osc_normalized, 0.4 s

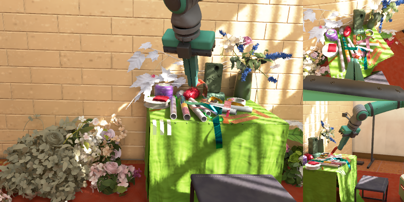R 553 -74 119, 40 -41 -82, -75 -66 -2, 1. Camera -87 336 257, 89 -38 -26, -39 -92 3

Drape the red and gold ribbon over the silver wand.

[0.134, 0.379, -0.284, 0.013, 0.011, 0.038, 0.99]
